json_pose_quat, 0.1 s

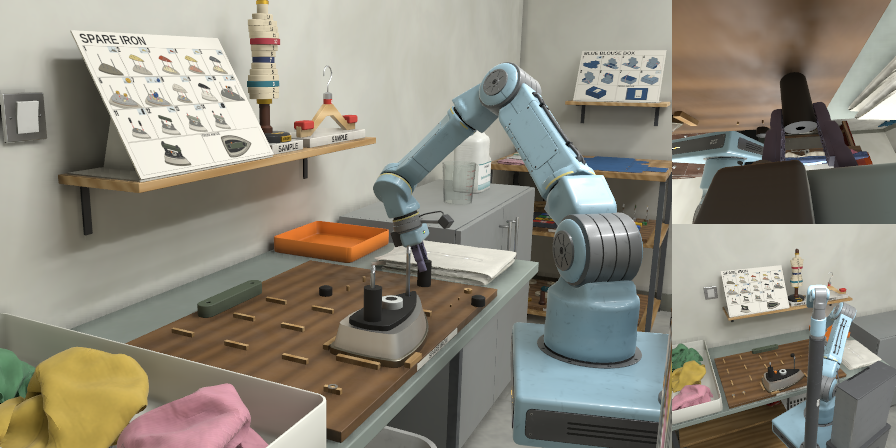R 382 -358 70, -35 5 -94, -10 -99 -2, 30. Base. Camera 223 1192 513, 22 -95 -22, -97 -23 0
{"arm": {"position": [0.382, -0.358, 0.070], "rotation": [0.019, -0.983, 0.048, 0.177], "gripper": 0.030}, "base": [0.000, 0.000, 0.000]}

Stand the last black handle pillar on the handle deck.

{"arm": {"position": [0.384, -0.339, 0.101], "rotation": [0.017, -0.983, 0.048, 0.176], "gripper": 0.026}}
